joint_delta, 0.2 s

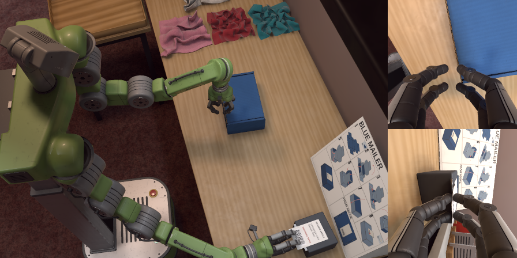R joints 29 11 17 53 101 -47 -82, 710 -357 837, 97 21 -14, 14 3 99, 0, tips 19 -6 147, 18 9 147, -18 8 147, -18 -11 146. L joints -2 -5 76 42 61 -150 -128, 531 181 898, -1 1 -100, 98 -21 -1, 13, tips 18 15 147, 18 -15 147, -18 -15 147, -18 14 147. Torso joints 667. Base. Camera 458 -776 2398, -3 50 -86, 99 -10 -9

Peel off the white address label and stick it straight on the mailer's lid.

Rt500502500i500497499m500496500r500504500 L500500500500500500500501t500500500i500499500m500500500r500500500 B500500500
